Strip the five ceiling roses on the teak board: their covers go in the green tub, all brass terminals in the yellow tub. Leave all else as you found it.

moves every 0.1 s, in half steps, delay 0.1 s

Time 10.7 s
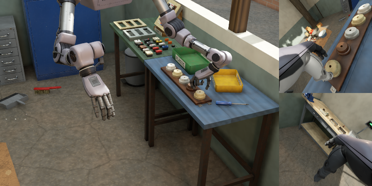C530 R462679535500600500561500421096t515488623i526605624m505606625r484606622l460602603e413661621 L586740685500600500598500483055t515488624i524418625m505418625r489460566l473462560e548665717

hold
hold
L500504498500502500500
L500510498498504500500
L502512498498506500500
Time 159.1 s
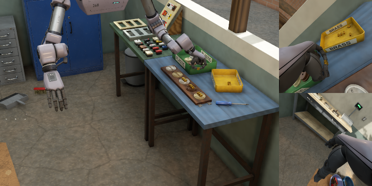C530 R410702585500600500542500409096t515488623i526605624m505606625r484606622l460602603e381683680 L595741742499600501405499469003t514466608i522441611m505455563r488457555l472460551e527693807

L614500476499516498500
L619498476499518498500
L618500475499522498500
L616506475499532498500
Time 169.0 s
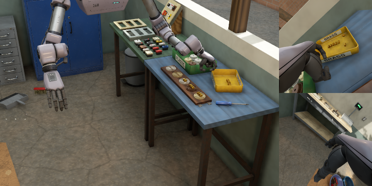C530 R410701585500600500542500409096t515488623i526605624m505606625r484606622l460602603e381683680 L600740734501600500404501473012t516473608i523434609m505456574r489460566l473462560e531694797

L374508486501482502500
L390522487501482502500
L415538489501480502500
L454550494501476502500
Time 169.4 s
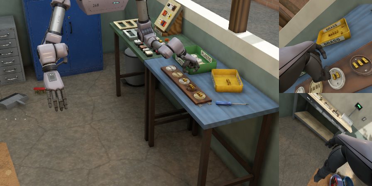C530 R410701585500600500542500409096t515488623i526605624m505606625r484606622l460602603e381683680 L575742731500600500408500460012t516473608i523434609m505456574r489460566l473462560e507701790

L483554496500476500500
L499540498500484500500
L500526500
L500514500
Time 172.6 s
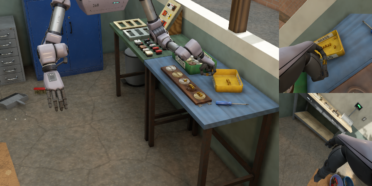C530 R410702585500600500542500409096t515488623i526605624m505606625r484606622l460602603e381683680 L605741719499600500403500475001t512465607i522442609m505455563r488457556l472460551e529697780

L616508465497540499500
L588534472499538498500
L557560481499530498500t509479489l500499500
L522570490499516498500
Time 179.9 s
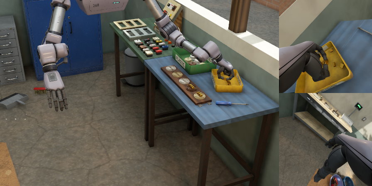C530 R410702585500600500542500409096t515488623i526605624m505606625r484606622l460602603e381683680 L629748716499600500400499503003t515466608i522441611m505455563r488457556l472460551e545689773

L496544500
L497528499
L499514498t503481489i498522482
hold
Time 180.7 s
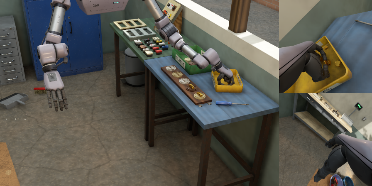C530 R410702585500600500542500409096t515488623i526605624m505606625r484606622l460602603e381683680 L630757716500600500400501506004t514468608i522441609m505455563r488457556l472460551e544689769

hold
L497502499
hold
Lt504482492i499519487
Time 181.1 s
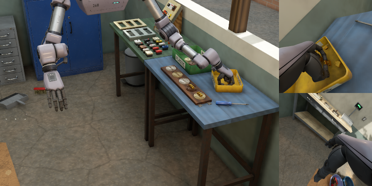C530 R410702585500600500542500409096t515488623i526605624m505606625r484606622l460602603e381683680 L630757716501600500400501506004t514468608i522441610m505455563r488457556l472460551e544689769

L496504502t501492497i499509495
L496508502501498502500t500501500i500500501
L496508502i500499500
Lt500501500
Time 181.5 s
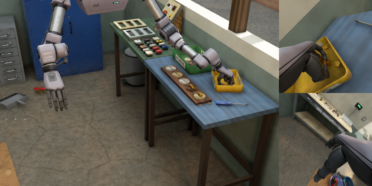C530 R410701585500600500542500409096t515488623i526605624m505606625r484606622l460602603e381683680 L630758716500600500400500505006t514469608i522442609m505455563r488457556l472460551e544689769

L495496502i500498501
L496482502t500502500i500497501
L498462501t501505500i501493500m500501502r500501502l500501502
L500442500500498500500t501504500i500495500m500501506r500501505l500501504
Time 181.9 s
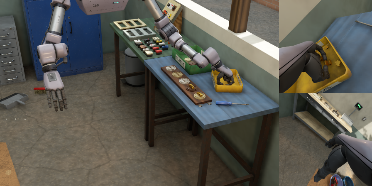C530 R410702585500600500542500409096t515488623i526605624m505606625r484606622l460602603e381683680 L629755716500600500400500505009t514471608i522439610m505455563r488457556l472460551e544689770

L482434499500484500500t501501500r500501505l501502505
L456436495500468500500m500500506r500501506l500501505
L420458491501464502500m500500506r500501505l500501504
L390482489501466502500r500501504l500500503
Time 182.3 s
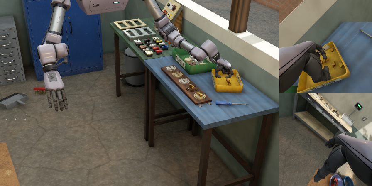C530 R410702585500600500542500409096t515488623i526605624m505606625r484606622l460602603e381683680 L623742715500600499401500490012t515473608i523434610m505456570r489459563l473462557e543690774

L375498489501472502500r500501502
L373502488501478502500
L377502488501482502500
L379504488500480500500
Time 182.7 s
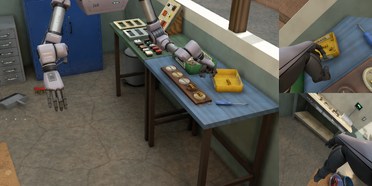C530 R410701585500600500542500409096t515488623i526605624m505606625r484606622l460602603e381683680 L597740713500600499404500471012t515473608i523434610m505456574r489460566l473462559e528697773

L393520490500478500500
L418538492501476502500
L452548495503474501500
L483550496503474501500
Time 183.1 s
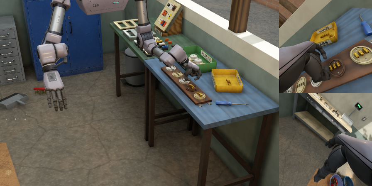C530 R410701585500600500542500409096t515488623i526605624m505606625r484606622l460602603e381683680 L577746711500600499410500455012t515473608i523434610m505456574r489460566l473462559e509701769

L499542498500482500500
L502528499498492501500
L498514501
hold
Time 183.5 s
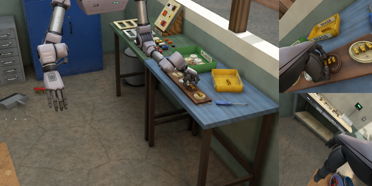C530 R410702585500600500542500409096t515488623i526605624m505606625r484606622l460602603e381683680 L576754711500600500416500446012t515473608i523434610m505456574r489460566l473462559e508701765

hold
hold
L503506501t501498501i500503500
L503510501t500495501i499505500
Li499505500
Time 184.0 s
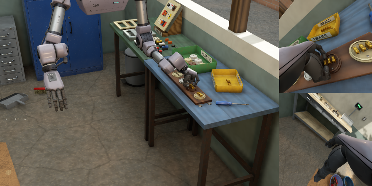C530 R410702585500600500542500409096t515488623i526605624m505606625r484606622l460602603e381683680 L576754711500600500416500446010t515472608i522436609m505456574r489460566l473462559e508701765

L497506499t500501500i500504501
Li500505500
Li500503500
Lt501493497i499507496m500500499r500500499l500500499
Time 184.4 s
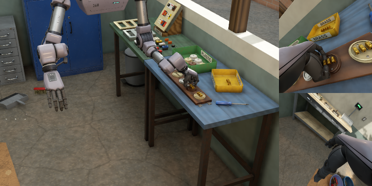C530 R410702585500600500542500409096t515488623i526605624m505606625r484606622l460602603e381683680 L576755711500600499416500446007t515471608i522442610m505456574r489460566l473462559e508701765

Lt502483493i499513491m500500497r500500497l500500497
Lt504477489i499518487
Lt504479490m500500497r500500497l500500498
L496498502t504477489i499520486m500500497r500500497l500500498
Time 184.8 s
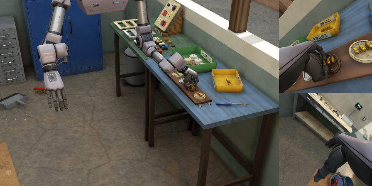C530 R410702585500600500542500409096t515488623i526605624m505606625r484606622l460602603e381683680 L576755711500600500416500446004t515469608i522442609m505456571r489460563l473462556e508701765

L496494502m500500497l500500498
L498488501m500500497r500500497l500500498
L498482501i499522484m500500497l500499498
L499472503500508500500i498522483m500500497r500499497l500499498
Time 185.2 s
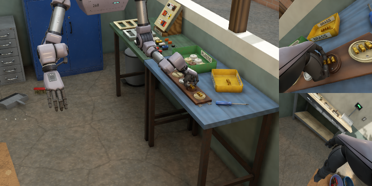C530 R410701585500600500542500409096t515488623i526605624m505606625r484606622l460602603e381683680 L576754711500600500416499446003t515467609i522441611m505456567r489460559l473462554e508701765

L501462502500516500500
L512458501500520500500i498523482m500499497l500499498
L526452504500520500500r500499499
L557460510500518500500
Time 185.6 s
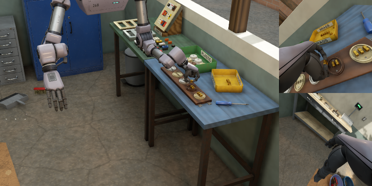C530 R410701585500600500542500409096t515488623i526605624m505606625r484606622l460602603e381683680 L577745711500600500410500456003t514467608i522441611m505455563r488459557l472461552e508701767

L585478515500516500500
L606490517500516500500t505480488r500499499l500499500
L615496517500518500500
L617498518500520500500
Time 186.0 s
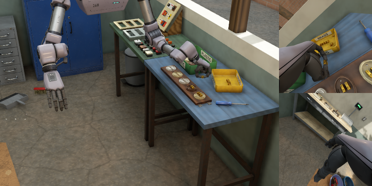C530 R410702585500600500542500409096t515488623i526605624m505606625r484606622l460602603e381683680 L599741715499600500405499470003t514467608i522441611m505455563r488457556l472460551e527698774

L618500520499522498500
L616506521499532498500
L607516519500540500500
L574540515499538498500
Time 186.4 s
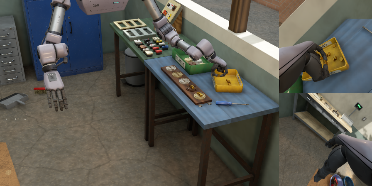C530 R410702585500600500542500409096t515488623i526605624m505606625r484606622l460602603e381683680 L624743720499600501400499492004t514467608i522441611m505455563r488457556l472460551e544690778

L540562506497528499500
L510570502497516499500
L499556498499506498500
L497540497
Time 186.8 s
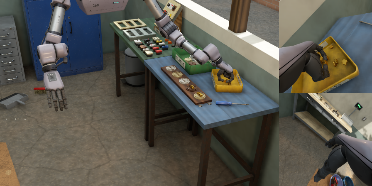C530 R410702585500600500542500409096t515488623i526605624m505606625r484606622l460602603e381683680 L630755721499600500400499506004t514467608i522442611m505455563r488457556l472460551e545689775

L499526498
L498512501
hold
hold
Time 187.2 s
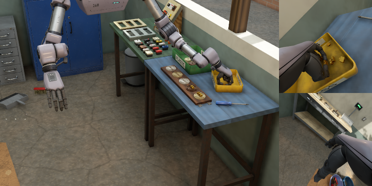C530 R410702585500600500542500409096t515488623i526605624m505606625r484606622l460602603e381683680 L630758720500600500400500506004t514467608i522442611m505455563r488457556l472460551e544690773

hold
Lt504484492i499518487
L500500500500498500500t501494498i499507497
Lt500501500i500500501
Li500499500
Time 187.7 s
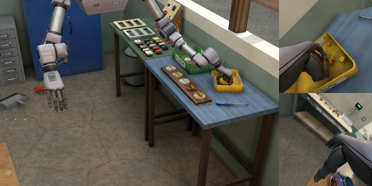C530 R410702585500600500542500409096t515488623i526605624m505606625r484606622l460602603e381683680 L630758721500600500400500506004t514467608i522441611m505455563r488457556l472460551e544690773

L500488500t500501500
L500472500t500501500i500499499
L500454500t500503499i500497499
L497442499500496500500t501507500i501492499m500501503r500501503l500501502
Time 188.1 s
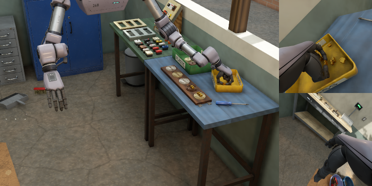C530 R410701585500600500542500409096t515488623i526605624m505606625r484606622l460602603e381683680 L630756720500600500400500505007t514469609i522440611m505455563r488457556l472460551e544690775

L478436494500482500500t501505500i500494499m500501506r500501505l500501504
L449440488501466502500t501501500i500498499m500500506r500501505l500501504
L414464479501464502500m500500506r500501506l500501504
L389486472500468500500m500500505r500501505l500501504
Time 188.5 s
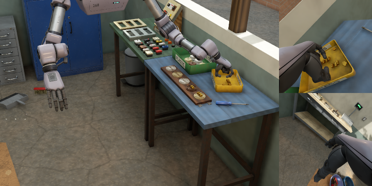C530 R410702585500600500542500409096t515488623i526605624m505606625r484606622l460602603e381683680 L624742719500600500400500492014t515474608i523433610m505456568r488458560l473461555e544690778

L376500471501474502500m500501504r500501504l500501503
L378502471501480502500l500501502
L382502469501480502500
L384508470501478502500m500500501
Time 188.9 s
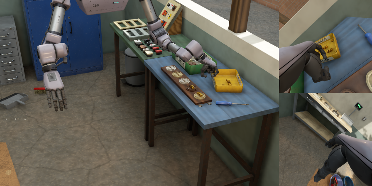C530 R410702585500600500542500409096t515488623i526605624m505606625r484606622l460602603e381683680 L600740713500600500404500473012t515473608i523434610m505457573r489460565l473462559e527698773

L399526474501478502500
L427542482500478500500
L462550493502474499500
L488550497500474500500
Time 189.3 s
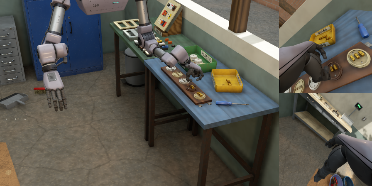C530 R410701585500600500542500409096t515488623i526605624m505606625r484606622l460602603e381683680 L579745708500600500410500457012t515473608i523434610m505457574r489460566l473462559e510701765

L501538497501484502500
L502524499
L501512502
hold
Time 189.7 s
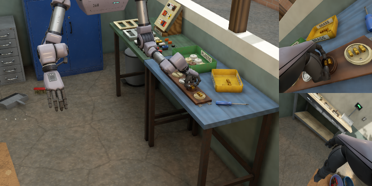C530 R410701585500600500542500409096t515488623i526605624m505606625r484606622l460602603e381683680 L577754708500600500416500446012t515473608i523434610m505457574r489460566l473462559e509700761

L500500500
hold
Lt501499500i500502500
L500504500t501495500i500505500
L500508500
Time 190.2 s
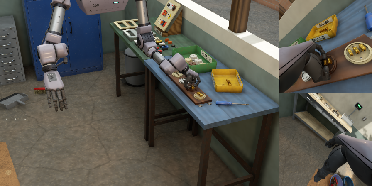C530 R410702585500600500542500409096t515488623i526605624m505606625r484606622l460602603e381683680 L577754708500600500416500446011t515472608i522435610m505457574r489460566l473462559e509700761

L500506500i500505500
L500504500t500503500i500505500
L500504500i500505500
Lt501494497i500506496m500500499r500500499l500500499
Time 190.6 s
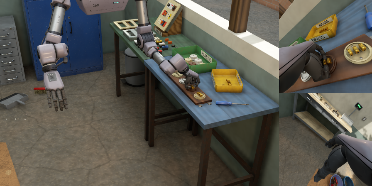C530 R410702585500600500542500409096t515488623i526605624m505606625r484606622l460602603e381683680 L577755708500600500416500446006t516471608i522441610m505457574r489460566l473462559e509700761

Lt502484493i499513491m500500497r500500497l500500498
Lt503478489i499518487l500500497
Lt503480490m500500497r500500497
Lt503478489i498519487m500500497r500500497l500500498
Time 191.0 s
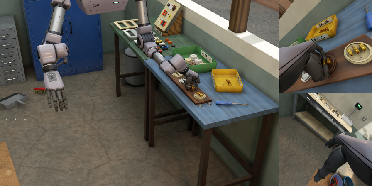C530 R410702585500600500542500409096t515488623i526605624m505606625r484606622l460602603e381683680 L577755708500600500416500446003t515468607i522443608m505457571r489460563l473462557e509700761

L498498501m500500497l500500498
L498494501m500500497r500500497l500500498
L500488500i498520486m500500497l500499498
L500482500m500500497r500499497l500499498
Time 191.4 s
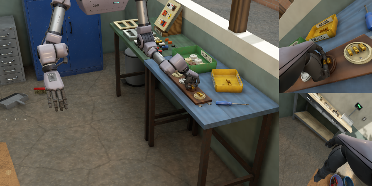C530 R410702585500600500542500409096t515488623i526605624m505606625r484606622l460602603e381683680 L577755708500600500416500446002t515467608i522442609m505457568r489460559l473462554e509700761

L501470502499508498500
L501462502499514498500m500500497l500499498
L509458505500518500500t507481490m500499498r500499499
L525452507500522500500
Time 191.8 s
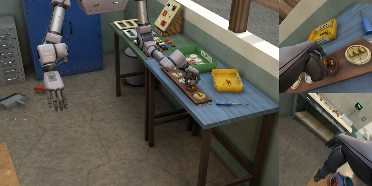C530 R410701585500600500542500409096t515488623i526605624m505606625r484606622l460602603e381683680 L577748708500600500412500452001t511466607i522443609m505457564r488459557l472461552e509700763

L556460517500520500500
L585476528500516500500
L605490535500516500500
L615496537500518500500
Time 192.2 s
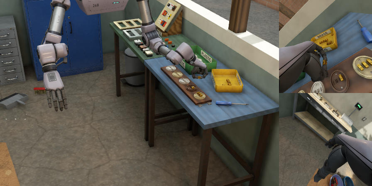C530 R410701585500600500542500409096t515488623i526605624m505606625r484606622l460602603e381683680 L594741713500600500406500467001t512466607i522443609m505456563r488458556l472461551e523699772

L615500537500518500500t508481490m500499499r500499499l500499500
L615500537500520500500
L612504536498532501500
L605514535497542499500
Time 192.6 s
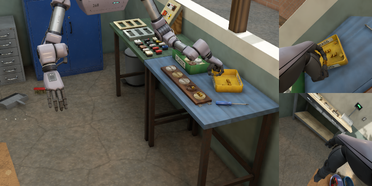C530 R410701585500600500542500409096t515488623i526605624m505606625r484606622l460602603e381683680 L616741720499600500402499480002t512466607i522443609m505455563r488457555l472460551e537694778

L575540526499538498500
L537562514499528498500t508480489
L510566502
L500558500499506498500
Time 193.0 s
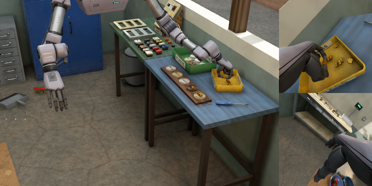C530 R410701585500600500542500409096t515488623i526605624m505606625r484606622l460602603e381683680 L630751725499600500400499505002t513466607i522443609m505455562r488457555l472460551e546688782

L499542498
L497524499
L497512499
hold
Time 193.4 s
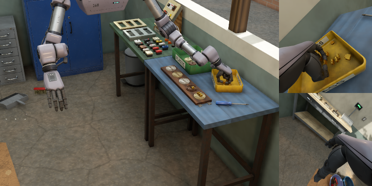C530 R410702585500600500542500409096t515488623i526605624m505606625r484606622l460602603e381683680 L630757725501600500400501506002t513466607i522443609m505455562r488457555l472460551e545689779

hold
L496504500501498502500t504489495i499511494
L496500500t500499500i500501500
L497498499t500501500i500499500
